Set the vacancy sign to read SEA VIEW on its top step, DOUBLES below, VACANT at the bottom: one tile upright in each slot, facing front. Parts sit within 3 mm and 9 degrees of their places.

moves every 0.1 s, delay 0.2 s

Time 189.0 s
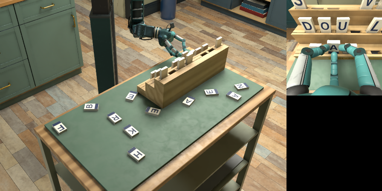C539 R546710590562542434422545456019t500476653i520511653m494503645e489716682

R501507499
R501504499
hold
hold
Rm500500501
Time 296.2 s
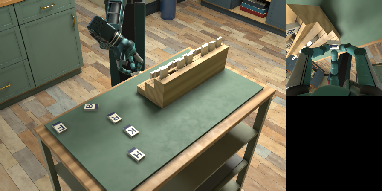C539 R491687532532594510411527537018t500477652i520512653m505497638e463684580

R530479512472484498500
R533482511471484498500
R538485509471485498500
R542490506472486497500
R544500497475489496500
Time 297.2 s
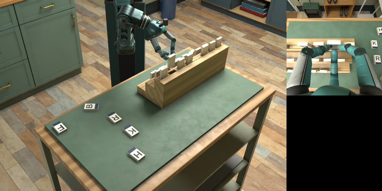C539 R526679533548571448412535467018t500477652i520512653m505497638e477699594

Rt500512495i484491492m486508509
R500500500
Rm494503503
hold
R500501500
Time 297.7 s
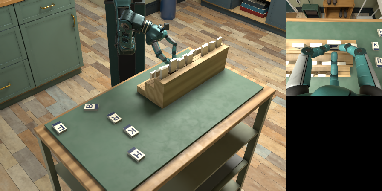C539 R526681533548571448412535467020t500477652i520512653m493504646e477700595

R500504500
R500507500
R500508500
R500509500
R499509501
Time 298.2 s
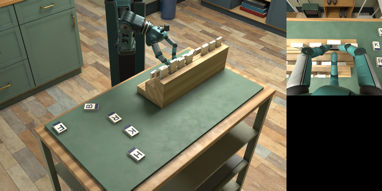C539 R526683533548571448412535467020t500477652i520512653m492504647e477701596

R499507501
R499504501
hold
R500501500t500514494i482490491m502499499
Rt500516493i479488489m505497497
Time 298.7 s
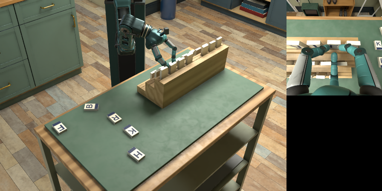C539 R526686533548571448413535466020t500477652i520512653m492504647e477702599

Rt500517492i478487488m506497496
Rt500511495i485491492m499501500
Rt500499498i498499497m484509506
Rt500490500i508504500m475514509
Rt500489500i510506500m478513507
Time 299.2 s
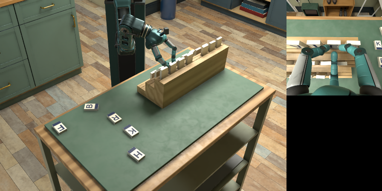C539 R526686533548571448412535467018t500477652i520512653m495503644e477702599

Rt500490501
Rt500496501i505503501
Ri501501500
Rt500501500
hold
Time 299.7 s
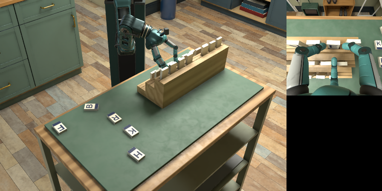C539 R526686533548571448412535467051t500465653i530517653m471517653e477702599

hold
hold
R492493507499500500500t500495500i505503500m495503500
R483487512497501501500t500489500i509505500m490506500
R467489508492502505500t500487500i511506500m489507500
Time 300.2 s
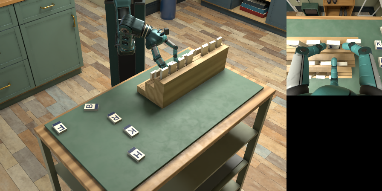C539 R526686533548571448412535467051t500466653i529517652m471517653e476702599

R453495498486504509500
R444504487484505513500
R441511480486506515500
R441516476489505516500
R442517475491504517500
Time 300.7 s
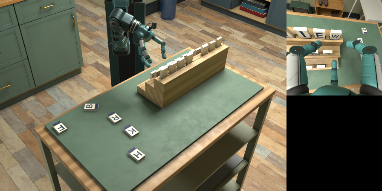C539 R504683532535564432407516467077t500453653i540523652m460523653e467704601

R443518475492503517500
R442519475493502517500
R442521475495501516500
R443522476497501516500
R444525477499500515500
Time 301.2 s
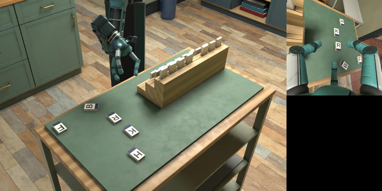C539 R473692518513560421406483471077t500453653i540523652m459523653e458704602

R446528479501499514500
R453534484503498511500
R464539489505499507500
R480537494504500504500
R493530498
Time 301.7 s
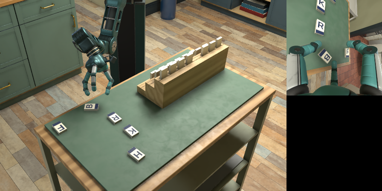C539 R444710507501563422413463469077t500453653i540523652m459523653e450700599

R500518500
hold
hold
hold
Rt500503500i498499500m502499500
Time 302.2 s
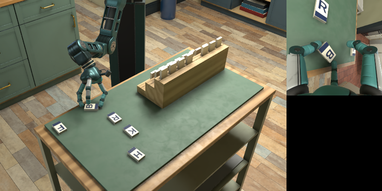C539 R442719507499564423413461468077t500453653i540523652m459524653e451702601

R501499501500499499500t500509500i493496500m507496500
Rt500512500i490494500m510494500
Rt500512500i490494500m511494500
Rt500504499i496498499m505497499
Rt500515495i482490493m519489493
Rt500524491i472484487m530483486
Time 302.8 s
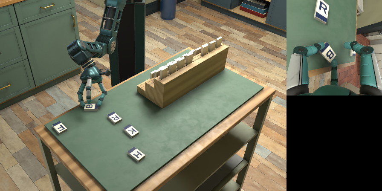C539 R442718507501564423413462468056t500465653i531518652m468519653e450701601

Rt500528489i471483485m534481483
R500499500i482490491
R500490500t500527490i496497499m533481484
R501478499500502501500t500525491i505503505m530483486
R504470500502510504500t500522492i508505506m528484487
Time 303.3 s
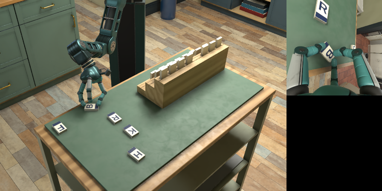C539 R442718507501564424413462467033t500464652i502501638m468518653e450701601

R509471503504519507500t500520493i508505505m525485489
R513478506505527506500t500518494i506504503m523487490
R515487508506532504500t500517494m522487491
R515494509507534501500
R513497510506535499500t500518494m523487491
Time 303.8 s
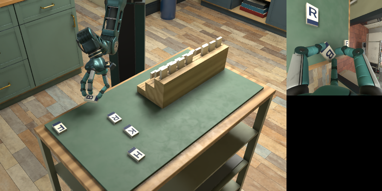C539 R445705509474568431410456492040t500465652i511506645m468519653e459700597

R513499511503535499500t500519494i499499499m524486490
R514500512502535499500
R515500513501535499500
R515500513499535500500
R515501513497535501500
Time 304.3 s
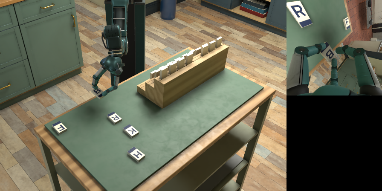C539 R451704516441572465421456542040t500465652i511506645m468519653e472698593

R515502513496534501500
R514503514494534503500
R514507514493533504500t500518494i501500501
R515517515494530506500
R513525514496525508500
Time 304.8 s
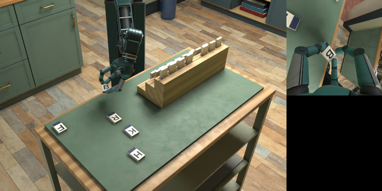C539 R459705524428570501462460583040t500465652i511506645m468519653e483695591

R508529509499515506500
R503527504500506502500
R500517501
R499507501
hold
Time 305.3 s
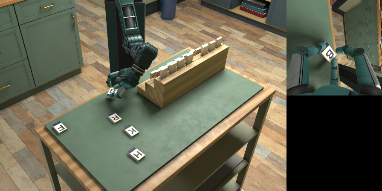C539 R463718529426564521492461592040t500465652i511507646m468519653e486696593

hold
Rm523487491
Rt500511496i507504502m516491494
Rt500498499i520511506m502499498
Rt500489500i528516506m492504499
R500500499t500487501i524514505m490506500
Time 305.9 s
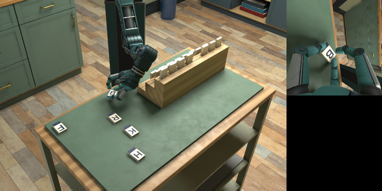C539 R463718529426564520492461592043t500465652i514508647m468519653e486696593

Rt500487501i514508502
Rm495503500
Rt500499500m499501500
Rt500502500
Rt500502500
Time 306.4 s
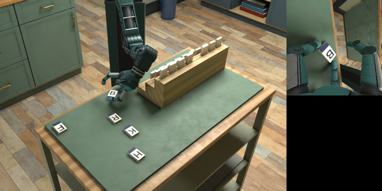C539 R463718529426564520492461592079t500451653i540523653m459524652e486696593

R500499500
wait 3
R500489500t500506500i495497500m505497500
R500478500499498499500t500511500i490494500m510494500
R500471499498491496500t500512500i489494500m510494500
R499472499498482494500t500503499i496498499m503498499
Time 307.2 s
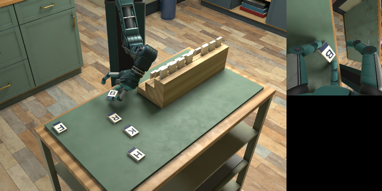C539 R463715529426564520491462592073t500455653i539522653m461523652e486695592

R498480500500474494500t500511497i486492495m514492496
R498489501502469496500t500503500i498499500m503498500
R499495502502467498500t500508498i490494497m509495498
R500498502501466500500t500498501i504502502m497502502
R499500503500466501500t500498501
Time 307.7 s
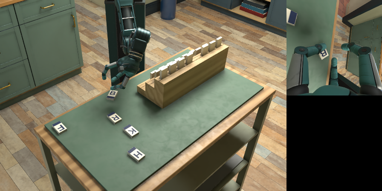C539 R463705528430571490452464580045t500468651i526515651m473515651e482701598

R499500504499466502500
R500501505498466503500
R500502505497466504500
R500504506496466504500
R500508507496467503500
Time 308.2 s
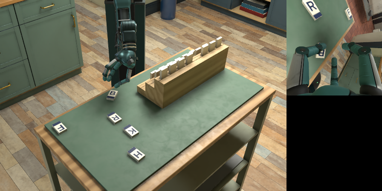C539 R463705529447568449416463539050t500466652i529517652m471517652e473709610

R501519509498470501500
R501529509500475500500
R501532506500485499500
R501529502
R501517500
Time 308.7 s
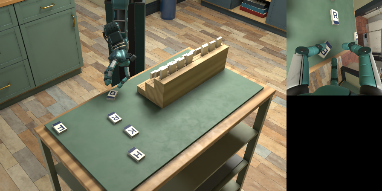C539 R464714532478564426408461493050t500466652i529517652m471517652e467714623

R500506500
hold
hold
R499500500501499500500t500505500i496498500m504497500
Rt500511500i491495500m509495500
R499500499500499500500t500512500i490494500m510494500
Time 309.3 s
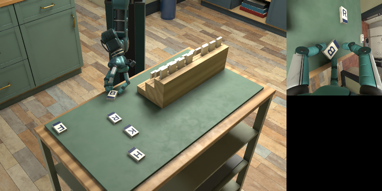C539 R464720532480564426408462492050t500466652i529517652m471517652e467715626

Rt500512500i490494500m510494500
Rt500505498i494496497m507496497
Rt500514493i483490490m519489490
Rt500523487i475486482m529483480
Rt500520491i483490490m525486486
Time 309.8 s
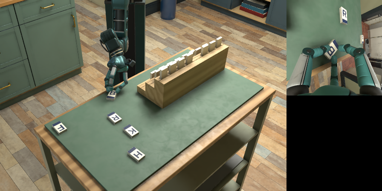C539 R464719532481564426408462491027t500478653i516509651m479512653e467715626

R501499500t500522489i490494495m528484483
R501490500t500524487i497498500m530482480
R501479500499499502500t500523488i500500501m529483481
R506471500495494509500t500517492i507504505m522487488
R512470500490488517500t500512495i512507508m516491492
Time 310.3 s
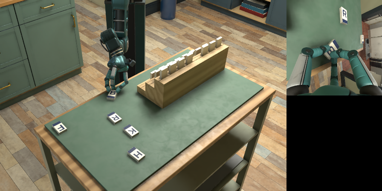C539 R464717532481564426408462490018t500478652i496498639m479512653e467714623

R517473500488484523500
R519477501488483526500i506504503
R520479501490483527500i502501500
R521481502491483528500
R521482502492482528500t500513494i498499499m517490491
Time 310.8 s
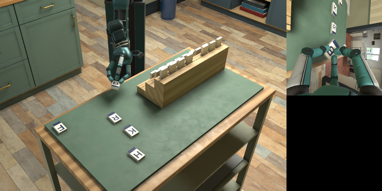C539 R473701532482541410435427480020t500477652i507504646m479512653e470714624

R522484503492482529500t500512495i499500500m516491492
R522485503493483529500t500515493i497498498m519489490
R522485504494483529500t500512495i501500500m516491492
R522485504495483529500t500515494i498499499m519489490
R523485505495484530500t500513494i500500501m517490491
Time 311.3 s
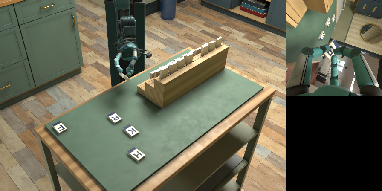C539 R483693533494523403481404479018t500477652i505503645m479512653e475715626

R523486505496484530500t500516493i497498499m520488489
R524486506497484530500t500512495i502501501m515491492
R524486506497484530500t500515493i499500499m519489490
R524486507498485531500t500517492i497498498m522487488
R524487508499485531500t500516493i497499498m520488489
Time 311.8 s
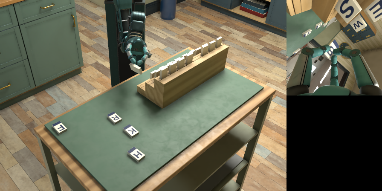C539 R496685536513517402538408489018t500477652i505503645m479512653e480714624

R525488510500484531500t500513494i501501501m517490491
R526490512501484530500t500512495i504503503m515491493
R526490513502484530500m515491492
R526492515503483530500
R527493516504482529500i501500500
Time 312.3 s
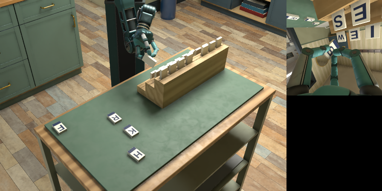C539 R509680542528528408581442507018t500477652i505503646m479512653e490711621

R527494518504481528500
R528495520504480527500
R528496521504478526500
R529497521503476525500
R529497520501475524500
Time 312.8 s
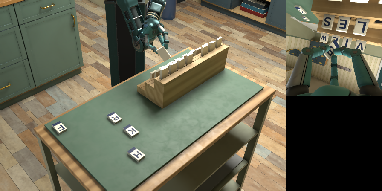C539 R523677551537550422592486535019t500477652i506504646m479512653e501706619

R529499519499473522500
R528503518498472521500
R526510517497472519500
R518522515498475518500
R509533512499479516500
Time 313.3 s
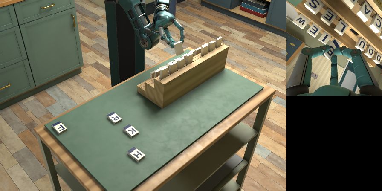C539 R540678563546568443560523576019t500477652i507504646m479512653e506705622

R502534506500486512500
R499529502501493507500
R498516500
R499506500
hold
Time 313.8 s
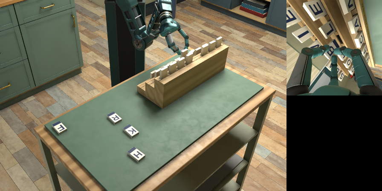C539 R542692566544577453537532587019t500477652i507504646m479512653e496711628

R500500500
hold
R500502500
R500505501500501499500
R500507501
R500507501
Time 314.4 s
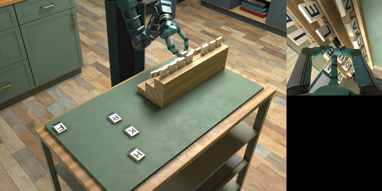C539 R542693566544577453537532587019t500477652i507504646m479512653e495712629

R500508500
R499509500
R499508500
R499507501
hold
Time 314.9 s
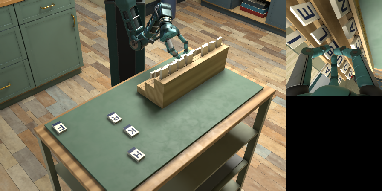C539 R541698567544576453538532587019t500477652i507504646m479512653e492713632

hold
hold
hold
Rt500507497i505503502m510494495
Rt500497499i515509505m500500498
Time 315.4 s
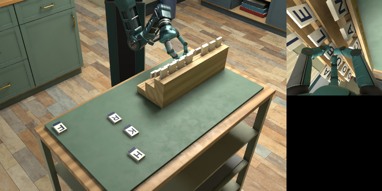C539 R541699567544576452538532587019t500477652i507504646m479512653e491714632

Rt500490500i521512506m492504500
Rt500489500i518511504m491505500
R500500500i511506502m491505501
Rt500497500i505503501m496502501
hold
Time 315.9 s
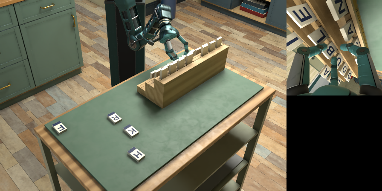C539 R541699567544576453538532587048t500467652i527516652m472516652e491714632

hold
hold
hold
hold
R494494506
R489489512500501502500
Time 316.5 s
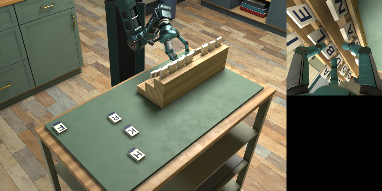C539 R541699567544576453538532587051t500466652i529517653m471517653e491714632

R488487516501501510500
R491490518503501517500
R500495524507501514500
R510501528510501506500
R515504525509500498500
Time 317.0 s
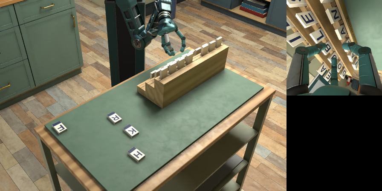C539 R537694576530584455534534587051t500466652i529517653m471517653e499711631

R515505519506499494500
R509503510
R504501503501500498500
hold
hold
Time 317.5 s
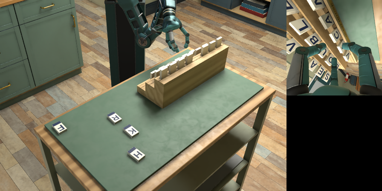C539 R542696584534587463535525590051t500466652i529517653m471517653e502710633

hold
hold
hold
hold
hold
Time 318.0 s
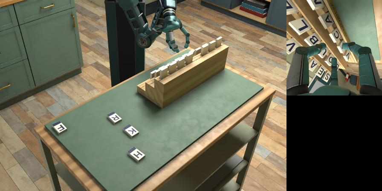C539 R542696584534587463535525590051t500466652i529517653m471517653e503710633

hold
hold
hold
hold
hold
